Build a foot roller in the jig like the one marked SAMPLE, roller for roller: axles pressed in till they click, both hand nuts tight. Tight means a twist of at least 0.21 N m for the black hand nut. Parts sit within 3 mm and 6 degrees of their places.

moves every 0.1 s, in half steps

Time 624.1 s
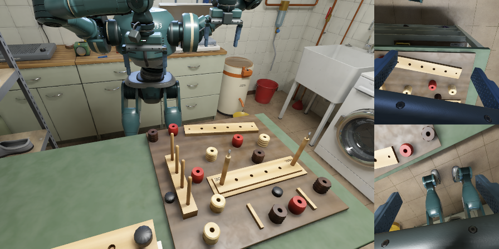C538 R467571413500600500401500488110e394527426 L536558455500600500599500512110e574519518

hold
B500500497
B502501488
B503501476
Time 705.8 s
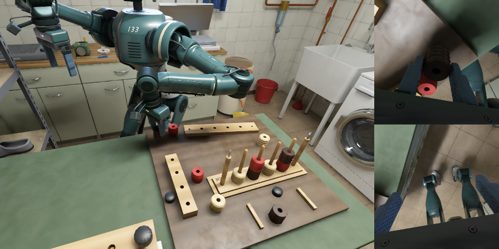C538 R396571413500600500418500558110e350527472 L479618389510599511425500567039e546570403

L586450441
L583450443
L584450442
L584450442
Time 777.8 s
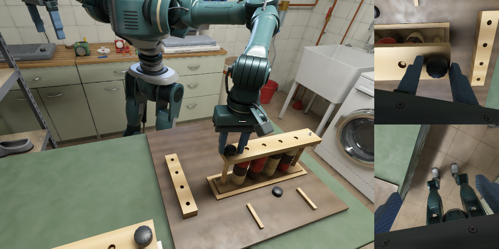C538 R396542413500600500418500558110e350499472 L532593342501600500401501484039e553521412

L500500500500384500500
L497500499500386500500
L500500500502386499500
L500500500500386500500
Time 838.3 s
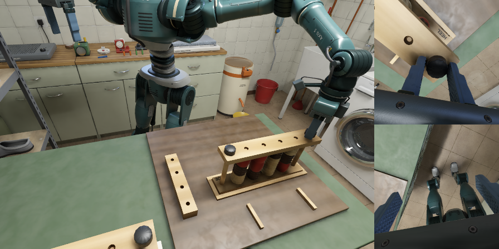C538 R409542410500600500420500560110e365499470 L596593363501600501566499575037e578513431

L500480500
L498462501
L494436506e500484521
L486420512e501478530
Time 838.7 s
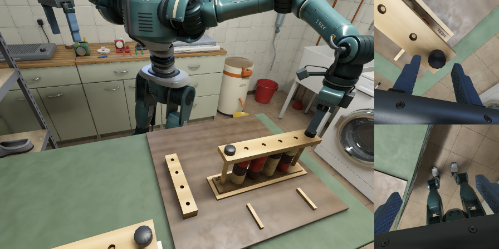C538 R409542410500600500420500560110e365499470 L595583363501600501566499575047e578511433

L471420530
L454434548
L442446556
L441454557
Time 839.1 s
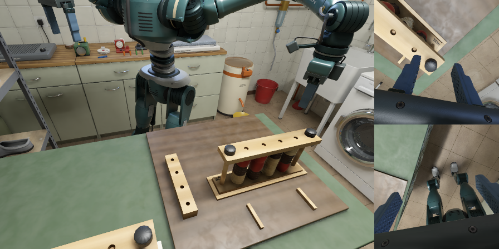C538 R409542410500600500420500560110e365499470 L586570373502600501566499575047e578503445

L453466546
L468476532
L484488516
hold
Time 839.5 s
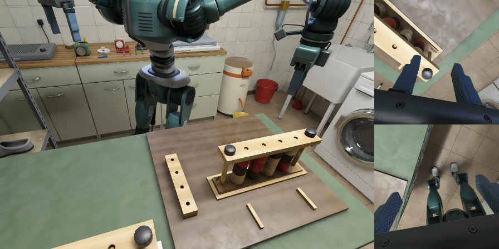C538 R409542410500600500420500560110e365499470 L580565378501600501566499575047e576499453

hold
L499502498
hold
hold
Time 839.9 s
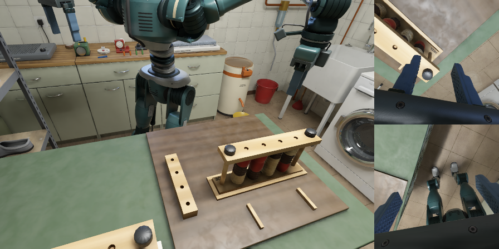C538 R409542410500600500420500560110e365499470 L580566378501600501566499575047e576499452

hold
hold
hold
hold
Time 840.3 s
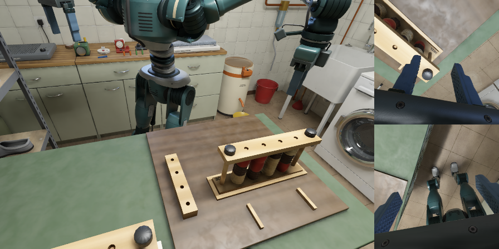C538 R409542410500600500420500560110e365499470 L580566378501600501566499575047e576499452

hold
hold
hold
hold
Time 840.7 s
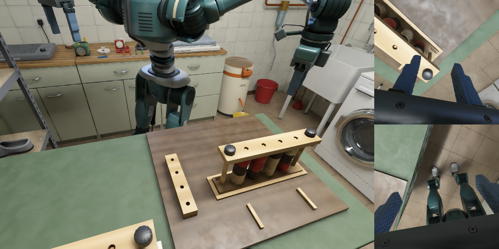C538 R409542410500600500420500560110e365499470 L580566378501600501566499575047e576499452

done
